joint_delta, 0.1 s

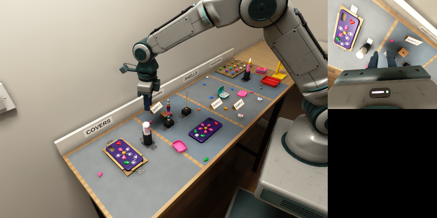R joints -22 36 -12 88 10 55 -15, 618 143 131, 5 3 -100, 38 -93 -1, 24. Torso joints 524. Base. Camera 205 657 611, 44 -66 -61, -85 -53 -4

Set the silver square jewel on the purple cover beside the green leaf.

R566501497511507484448500 B500500500
